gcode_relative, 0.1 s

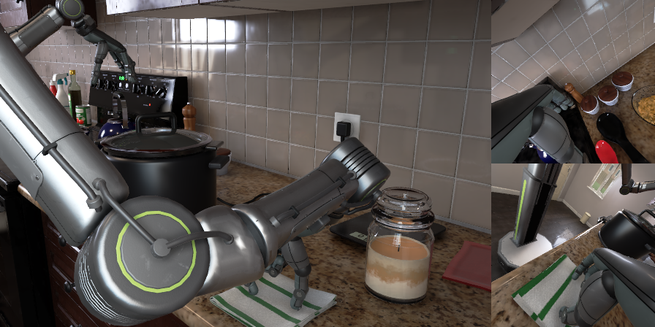R 491 -422 19, 1 0 -100, -27 96 0, 38, tips 17 17 148, 18 94 149, 7 52 88, -12 48 79, -26 47 71. L 688 496 307, 0 0 -100, -100 0 0, 114, tips 18 13 147, 25 -124 148, 5 -124 149, -15 -125 145, -33 -123 122. Camera 37 -846 403, 66 71 -26, 73 -68 0

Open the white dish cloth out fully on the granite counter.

T1 G91 G1 X-2.6 Y-2.2 Z7.5 A-0.1 B-0.1 C-1.8 S29.1
T1 M100 (thumb) -0.4 1.3 0.1
T1 M100 (index) -0.5 -3.2 0.0
T2 G91 G1 X0.4 Y-0.1 Z-0.2
